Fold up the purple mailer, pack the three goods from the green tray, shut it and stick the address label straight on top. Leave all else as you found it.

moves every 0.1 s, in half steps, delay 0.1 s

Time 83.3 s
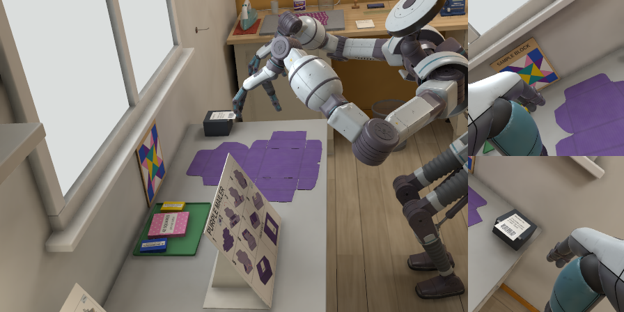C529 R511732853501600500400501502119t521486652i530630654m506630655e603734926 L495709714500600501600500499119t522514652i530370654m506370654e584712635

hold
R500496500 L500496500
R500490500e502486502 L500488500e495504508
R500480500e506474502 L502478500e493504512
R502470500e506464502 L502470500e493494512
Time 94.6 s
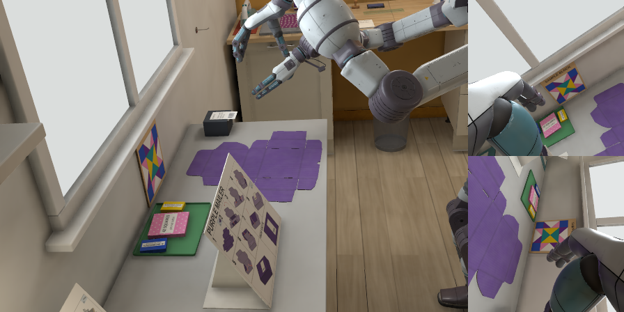C529 R508717777440571536443493418119t521486652i530630654m506630654e644699846 L503644671500600501599500487119t522514652i530370654m506370654e589659599

R524500489462538460500
R522512495468536461500e474516467
R518518503476534463500e478524463
R518524507482532467500e480528461
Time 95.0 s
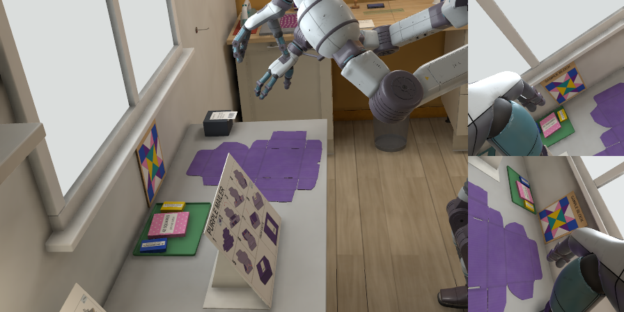C529 R514719775473593526420494440119t521486652i530630654m506630654e638701840 L503644671500600501599500487119t522514652i530370654m506370654e589659599

R518528509489532469500e484530461
R519532511491530470500e486530461
R518530509493528472500e488528463
R520530507493524474500e490526464
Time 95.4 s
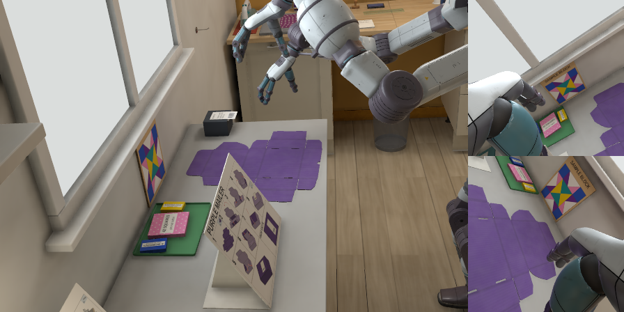C529 R520725777501598519409508459119t521486652i530630654m506630654e635707832 L503643671500600501599500487119t522514652i530370654m506370654e589659599

R520530505495522476500e493524468
R518524507495520478500e493520470
R518522503495518480500e495520472
R518520501497514482500e495516476
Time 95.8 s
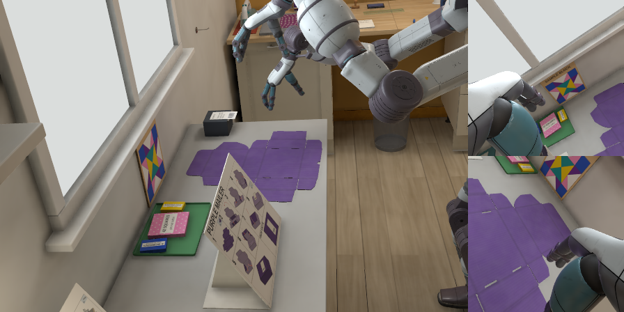C529 R525731778520597512406523474119t521486652i530630654m506630654e633713825 L503643671500600501599500487119t522514652i530370654m506370654e589659599

R516516501497512486500e495512480
R514512501497510488500e497510484
R512510499498508490500e497508486
R508508500500506492500e498506490
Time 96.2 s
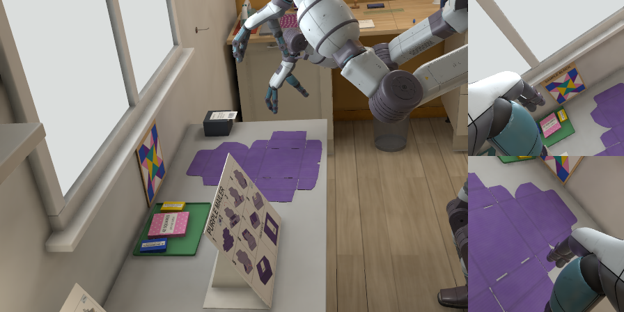C529 R529734778531595507407531481119t521486652i530630654m506630654e633716821 L503643671500600501599500487119t522514652i530370654m506370654e589659599

R504504500
R502502500500502498500
hold
hold
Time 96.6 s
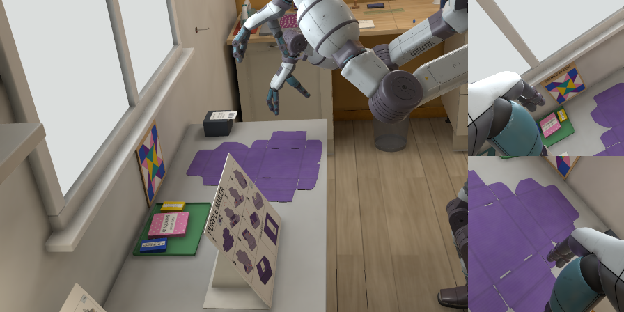C529 R530735777534594506407534483119t521486652i530630654m506630654e632717819 L503643671500600501599500487119t522514652i530370654m506370654e589659599

hold
Lt511494502i501495498m500498500
Lt549464500i502486494m500486498
Lt573427482i505467481m500467491
Lt561398457i506457469m500454481
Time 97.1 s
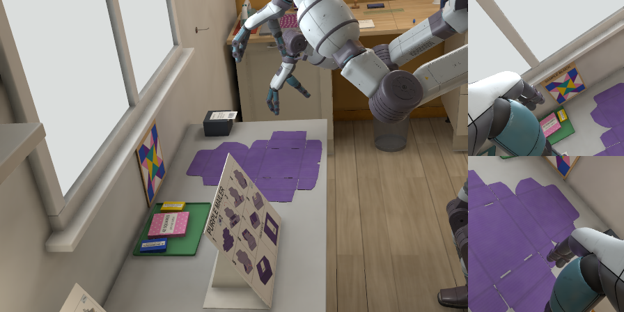C529 R530735777534594506408534483119t521486652i530630654m506630654e632717819 L503643671500600501599500487114t552496655i531363651m506361654e589659599

Lt510393442i505468475m501461479
Lt481426456i503485485m501477484
Lt474463478i502495494m500487488
Lt485489495i501498497m500493493
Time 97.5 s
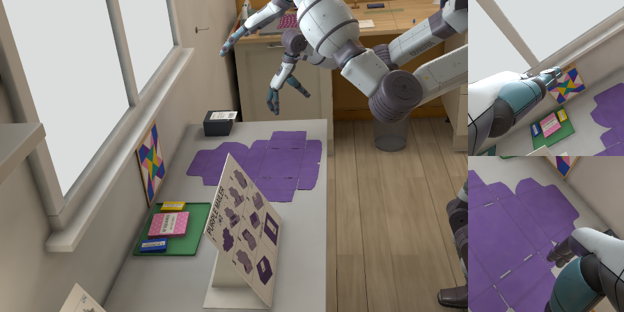C529 R530735777534594506407534483119t521486652i530630654m506630654e632717819 L503643671500600501599500487038t584380596i537327624m506316632e589659599

Lt491495499i501496495
Rt511506502i501505498m500502500
Rt549536500i502514494m500514498 Li500498498
Rt573573482i505533481m500533491 Lt500500499
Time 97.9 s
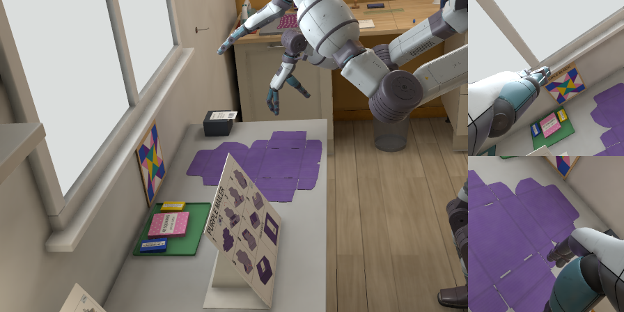C529 R530735777534594506407534483119t528489653i530631653m506631655e632717819 L503643671500600501599500487036t573373593i538323619m506310626e589659599

Rt561602457i506543469m500543482 Lt501500499
Rt510607442i505532475m501538479 Lt500499499
Rt481574456i503515486m501527481
Ri501505494m500514488
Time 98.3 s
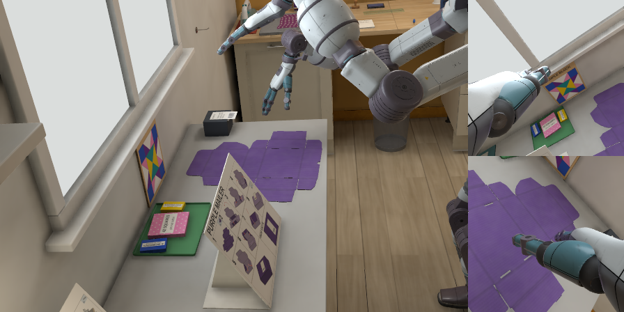C529 R530735777534594506407534483064t602588615i536670628m506675639e632717819 L503643671500600501599500487036t573373592i538323619m506310626e589659599

Rt486512493i501504496m500507493 Lt501500499
Rt492505497 L500502500t499499500
R498506500 L498536504500504498500t499500500
R494514502i500501499 L496582510500508494500t499500500
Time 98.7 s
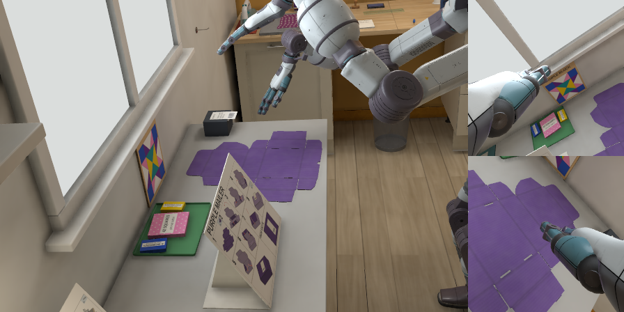C529 R530735777534594506407534483036t574627592i537677620m506689626e632717819 L503644671500600501599500487035t573372592i538323620m506310626e589659599

R492522500 L495618512500508492500t499500500
R490520500 L495622512498508494500
R490518500i500500499 L497622512498508494500
R492520502i500499500 L501622514500508494500e524554489
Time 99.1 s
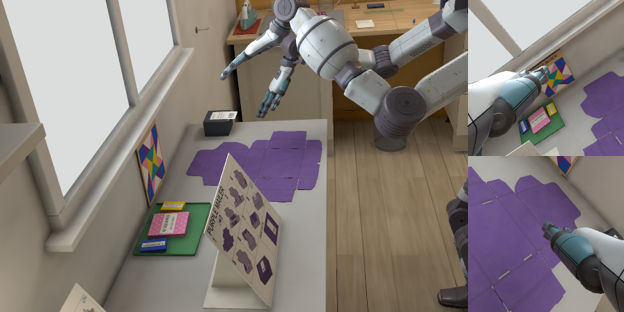C529 R528739778534594506408534483035t573628592i537678620m506690626e632718819 L503668673505600499598495481035t572372592i538323620m506310626e592670597

R492524502 L503622516500508494500e524552489
R492526500 L503620514500508494500
R492528500i500501500 L503624516500510494500
R492528500 L503622516498512492500
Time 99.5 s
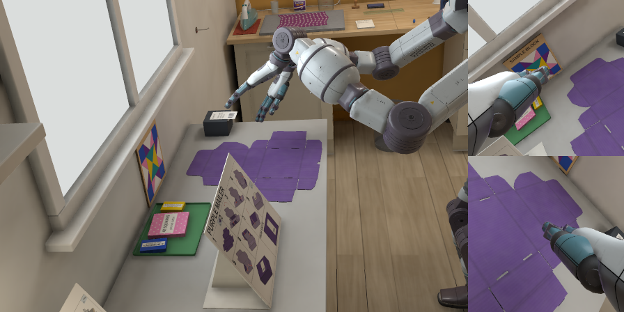C529 R527744778534594506408534483035t573628592i537677620m506690626e633718818 L503694676510600498596490475035t572372592i538323620m506310626e596681596

R490528500 L505622520498514490500
R492530502i500500499 L507620524498516490500
R492530504502500500500i500502498 L507620528495520486500e503534522
R494528502 L508618534491526482500e494526536
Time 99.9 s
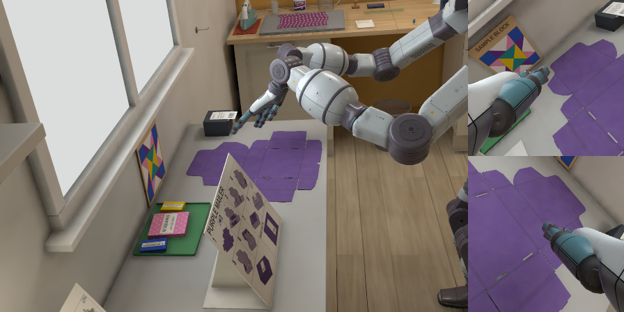C529 R525751778534594506408534483035t573628592i537677621m506690626e633720816 L505720680517598494592482465035t572372592i538323620m506310626e600692598

R494528502i500502498 L502618536491526484500e488526549
R494530502i500502497 L493620532491522486500e488528553
R494530500 L489620525493516488500
R494530500i500500499 L489618517496512492500
